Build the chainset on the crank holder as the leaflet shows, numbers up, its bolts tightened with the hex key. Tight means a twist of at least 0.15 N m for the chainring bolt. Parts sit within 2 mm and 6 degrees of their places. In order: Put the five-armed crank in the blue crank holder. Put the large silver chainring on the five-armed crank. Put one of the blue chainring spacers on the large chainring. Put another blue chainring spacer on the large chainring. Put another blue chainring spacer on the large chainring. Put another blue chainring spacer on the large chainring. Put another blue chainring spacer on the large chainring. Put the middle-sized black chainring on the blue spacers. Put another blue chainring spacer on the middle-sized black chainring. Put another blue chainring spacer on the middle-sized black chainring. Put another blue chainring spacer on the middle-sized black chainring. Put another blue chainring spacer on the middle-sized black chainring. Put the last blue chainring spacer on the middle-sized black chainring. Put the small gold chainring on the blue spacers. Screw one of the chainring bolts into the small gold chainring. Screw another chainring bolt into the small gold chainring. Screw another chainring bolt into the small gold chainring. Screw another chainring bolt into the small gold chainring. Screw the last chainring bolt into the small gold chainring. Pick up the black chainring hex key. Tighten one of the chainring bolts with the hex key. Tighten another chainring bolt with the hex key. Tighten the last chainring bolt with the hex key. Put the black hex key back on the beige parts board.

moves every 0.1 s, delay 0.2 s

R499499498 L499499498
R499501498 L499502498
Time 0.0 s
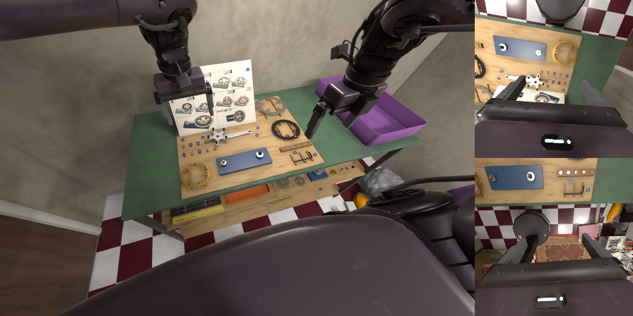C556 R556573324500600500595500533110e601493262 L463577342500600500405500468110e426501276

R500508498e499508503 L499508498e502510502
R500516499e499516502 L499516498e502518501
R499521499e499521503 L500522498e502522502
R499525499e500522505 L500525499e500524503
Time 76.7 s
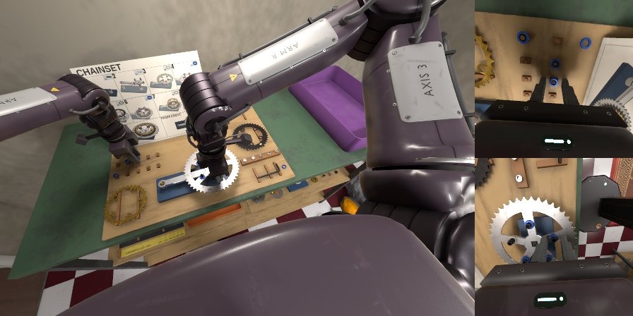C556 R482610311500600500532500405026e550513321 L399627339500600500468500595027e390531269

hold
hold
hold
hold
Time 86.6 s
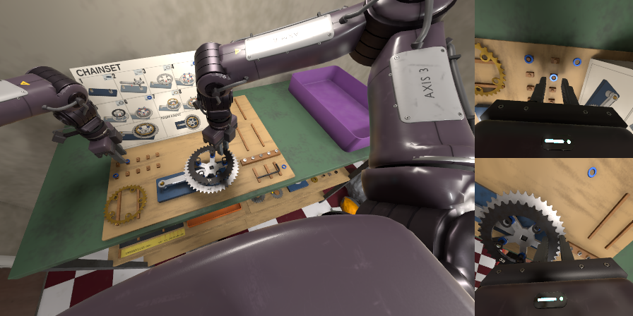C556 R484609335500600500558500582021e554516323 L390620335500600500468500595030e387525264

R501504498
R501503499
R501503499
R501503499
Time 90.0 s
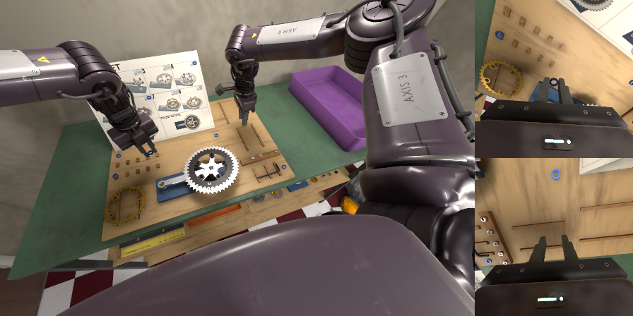C556 R503612377500600500469500595031e553519324 L426606330500600500578500563017e396511265

L552499492500550500500
L548500492500547499500
L542500492500541499500e528491509
L528504494500528500500
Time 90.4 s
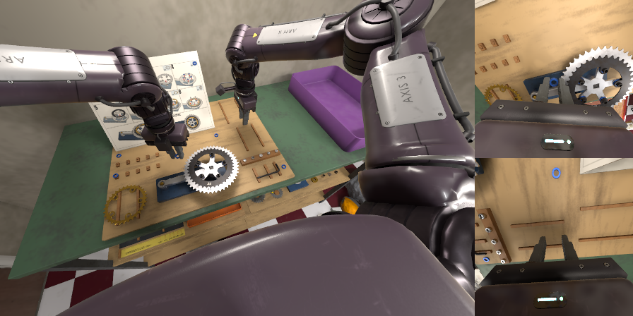C556 R503613377500600500468500595031e553520324 L450606326499600500599501488017e408506271

L514508496500514500500
L504505498500505499500
L500501499
hold
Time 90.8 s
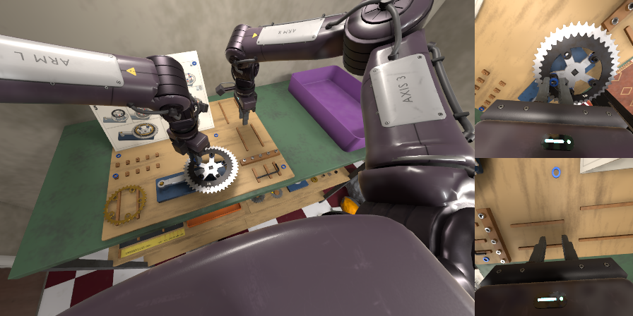C556 R503613377500600500468500595031e553520324 L463608324499600500584500446017e417504274

hold
hold
hold
R499499498 L499500498
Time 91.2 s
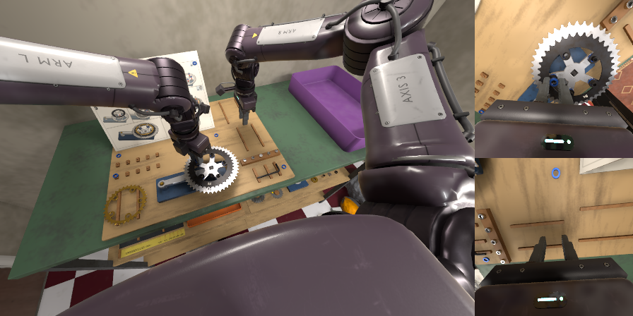C556 R503613377500600500468500595031e553520324 L464608324500600500584500445017e417504274

L498500498
R499498498
hold
hold
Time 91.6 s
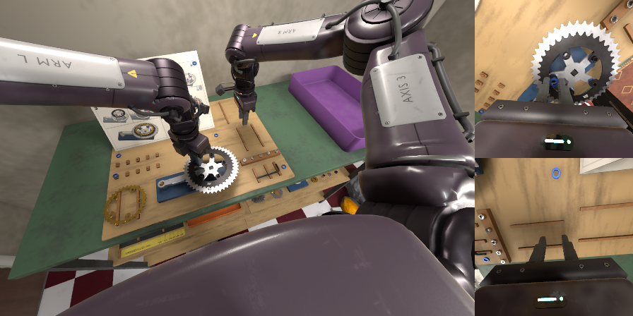C556 R503612377500600500468500595031e553520324 L463608324500600500584500445017e416504274

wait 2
L500501499
L500503500
L499505499
L499505499
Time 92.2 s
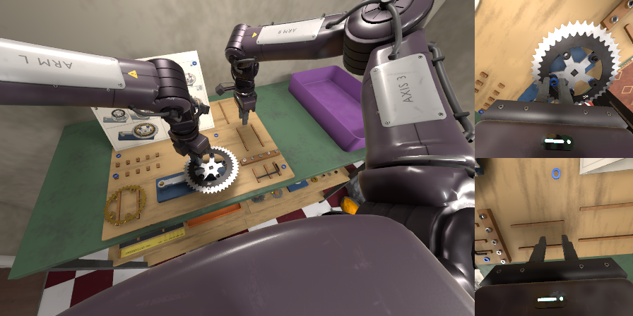C556 R503612377500600500468500595031e553520324 L463609324500600500584500445017e417504274

L499504499
L500503498
L500501498
hold
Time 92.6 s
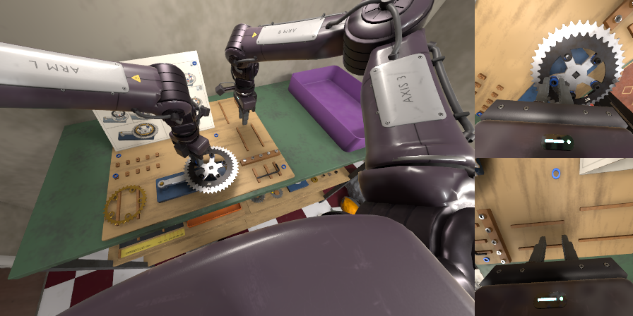C556 R503612377500600500468500595031e553520324 L463611324500600500584500445017e417505275

hold
L499499499500500500510
L499499499500500500509
hold
L500500498
hold
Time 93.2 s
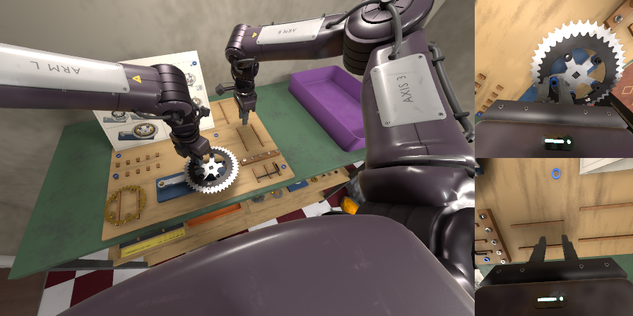C556 R503612377500600500468500595031e553520324 L463611324500600500584500445017e417505275

hold
hold
hold
R497499498 L499495499
R491499497 L499488499
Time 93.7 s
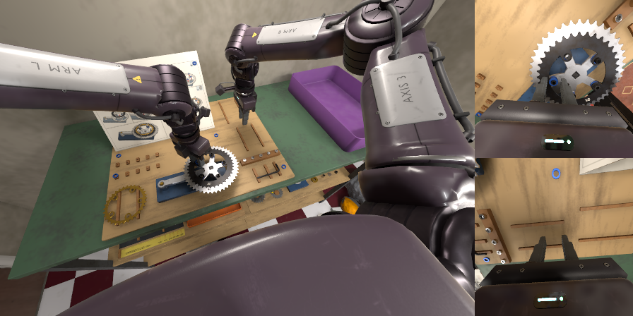C556 R503612377500600500468500595031e553520324 L463611324500600500584500445026e417506275

R478501494 L496485498500497500500
R460504490 L490488498500492500500
R448512487 L477493497500480500504
R445523487 L459497496501464500500
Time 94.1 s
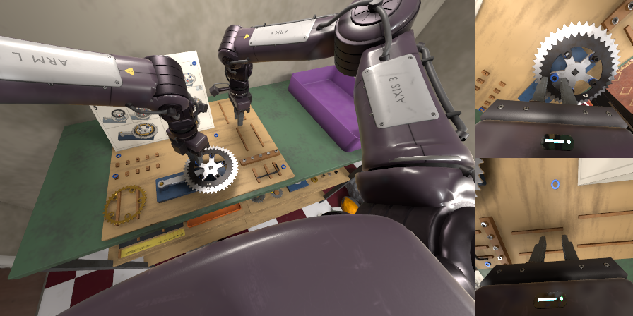C556 R493613375500600500468500595031e545522325 L461606324500600500587500450026e414503273

R456524490 L448499496501454500500
R473513493 L444500495500450500500e466510482
R488503496 L444499495500448500500e469510480
L445499495500448500500e471512480
